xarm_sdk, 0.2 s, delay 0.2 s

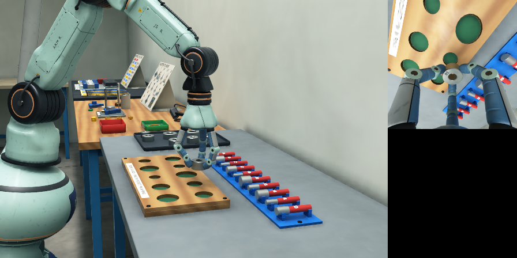R 362 -295 68, -1 0 -100, 100 1 -1, 33, tips 0 -24 145, 21 12 145, -22 12 146. Base. Camera 53 -1337 380, 27 94 -20, 96 -27 0
arm.set_servo_cartesian([362.0, -294.8, 67.8, -179.4, 0.1, 90.5])
arm.set_gripper_position(196)
arm.move_thumb(0.0, -23.7, 145.3)
arm.move_index(21.2, 11.7, 145.0)
arm.move_middle(-22.1, 12.4, 145.6)
base.move(0.0, 0.0, 0.0)

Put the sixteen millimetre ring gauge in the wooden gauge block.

arm.set_servo_cartesian([353.6, -290.4, 44.3, -180.0, 0.8, 90.5])
arm.set_gripper_position(107)
arm.move_thumb(0.0, -2.6, 135.1)
arm.move_index(-6.8, -2.3, 128.0)
arm.move_middle(7.4, -3.7, 127.1)
